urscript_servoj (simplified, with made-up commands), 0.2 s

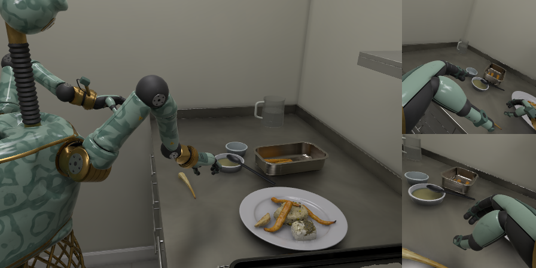R joints 155 28 -10 133 10 37 9, 430 -276 87, 43 27 -86, 71 -69 14, 34, tips 13 16 104, 18 63 105, 3 63 105. L joints 146 37 63 140 46 40 -7, 353 -34 250, 14 -88 -45, -98 -17 2, 81, tips 13 10 103, 18 -89 104, 3 -89 105. Torso joints 694. Camera -373 -813 609, 76 53 -38, 57 -82 2
right: servoj([2.7119, 0.4864, -0.1766, 2.3196, 0.1821, 0.6539, 0.1626])
right: rq_move(147)
right: set_thumb([0.013, 0.016, 0.104])
right: set_index([0.018, 0.063, 0.105])
right: set_middle([0.003, 0.063, 0.105])
left: servoj([2.5433, 0.6534, 1.1035, 2.4396, 0.8016, 0.7060, -0.1149])
left: rq_move(0)
left: set_thumb([0.013, 0.010, 0.103])
left: set_index([0.018, -0.089, 0.104])
left: set_middle([0.003, -0.089, 0.105])
set_torso([0.694])

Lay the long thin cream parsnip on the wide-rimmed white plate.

right: servoj([2.6660, 0.5047, -0.0865, 2.2977, 0.1090, 0.6047, 0.1427])
right: rq_move(146)
right: set_index([0.018, 0.062, 0.105])
